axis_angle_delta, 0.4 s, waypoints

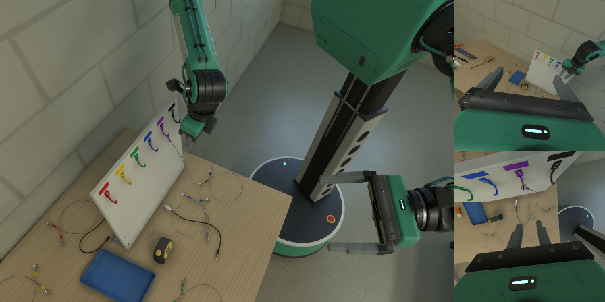R 612 -23 1133, 13 -17 -98, -82 -57 -1, 30. L 536 366 1314, 80 -55 -24, -55 -83 10, 110. Base. Camera 827 451 1778, -35 -49 -80, -86 51 6

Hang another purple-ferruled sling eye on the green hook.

right position: -5.0 -2.4 1.6; rotation: 0.96 0.16 -0.21 0.1
left position: 0.3 -1.6 -6.3; rotation: -0.15 0.93 0.35 13.3; gripper: 4.5
base: 0.0 0.0 0.0
